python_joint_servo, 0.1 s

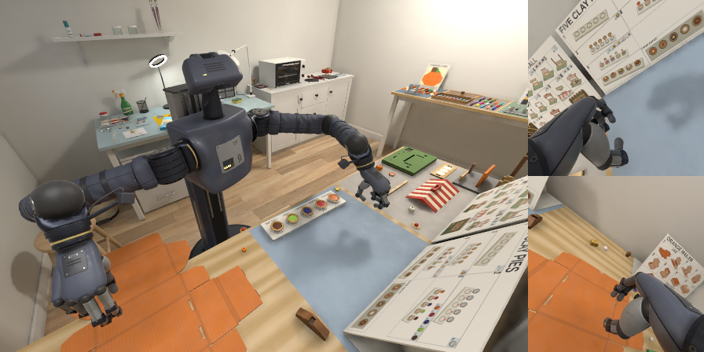R joints 105 118 -75 127 83 -85 29, 310 -519 171, 0 0 -100, 93 -37 0, 39, tips 15 20 125, 23 74 126, 6 74 126, -10 40 66, -21 39 60. L joints 82 46 -75 101 60 -74 46, 608 186 83, -1 0 -100, -99 15 1, 18, tips 17 -23 107, 18 -68 108, 6 -44 75, -10 -41 66, -21 -39 59. Torso joints 552. Base. Camera 695 -490 621, -53 63 -57, 78 63 -3
right.servo_j([1.838, 2.060, -1.308, 2.211, 1.450, -1.485, 0.501])
right.gripper.move(0.039)
right.move_thumb(0.015, 0.020, 0.125)
right.move_index(0.023, 0.074, 0.126)
right.move_middle(0.006, 0.074, 0.126)
right.move_ring(-0.010, 0.040, 0.066)
right.move_little(-0.021, 0.039, 0.060)
left.servo_j([1.430, 0.804, -1.300, 1.757, 1.053, -1.300, 0.801])
left.gripper.move(0.018)
left.move_thumb(0.017, -0.023, 0.107)
left.move_index(0.018, -0.068, 0.108)
left.move_middle(0.006, -0.044, 0.075)
left.move_ring(-0.010, -0.041, 0.066)
left.move_little(-0.021, -0.039, 0.059)
torso.move(0.552)
base.move(0.000, 0.000, 0.000)

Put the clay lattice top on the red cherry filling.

right.move_thumb(0.015, 0.019, 0.125)
right.move_little(-0.021, 0.039, 0.059)
left.servo_j([1.426, 0.769, -1.278, 1.540, 1.110, -1.207, 0.591])
left.gripper.move(0.014)
left.move_thumb(0.017, -0.026, 0.106)
left.move_index(0.018, -0.067, 0.108)
left.move_middle(0.007, -0.043, 0.075)
